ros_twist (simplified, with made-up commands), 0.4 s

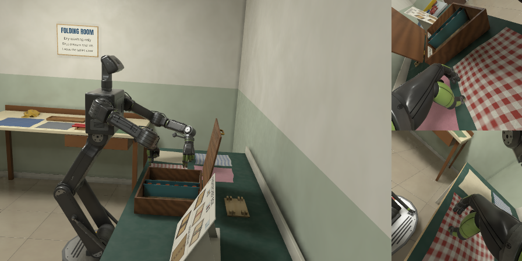R 295 60 53, 0 0 -100, -1 100 0, 39, tips 15 20 124, 23 74 126, 6 74 125, -10 40 66, -21 39 60. L 522 61 53, -1 0 -100, 0 100 0, 40, tips 15 -20 125, 23 -74 126, 6 -75 126, -10 -41 66, -21 -39 60. Base. Camera 551 -2042 777, 1 97 -23, 100 0 6

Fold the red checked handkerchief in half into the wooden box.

right_twist: {linear: {x: -0.001, y: -0.001, z: -0.067}, angular: {x: 0.00, y: 0.00, z: 0.00}}
right_gripper: {position: 0.040}
right_thumb: {thumb_x: 0.000, thumb_y: 0.000, thumb_z: 0.000}
right_index: {index_x: 0.000, index_y: 0.000, index_z: 0.000}
right_middle: {middle_x: 0.000, middle_y: 0.000, middle_z: 0.000}
right_ring: {ring_x: 0.000, ring_y: 0.000, ring_z: 0.000}
right_little: {little_x: 0.000, little_y: 0.000, little_z: 0.000}
left_twist: {linear: {x: 0.005, y: 0.000, z: -0.063}, angular: {x: 0.00, y: 0.00, z: 0.00}}
left_gripper: {position: 0.040}
left_thumb: {thumb_x: 0.000, thumb_y: 0.000, thumb_z: 0.000}
left_index: {index_x: 0.000, index_y: 0.000, index_z: 0.000}
left_middle: {middle_x: 0.000, middle_y: 0.000, middle_z: 0.000}
left_ring: {ring_x: 0.000, ring_y: 0.000, ring_z: 0.000}
left_little: {little_x: 0.000, little_y: 0.000, little_z: 0.000}
cmd_vel: {linear: {x: 0.000, y: 0.000}, angular: {z: 0.000}}
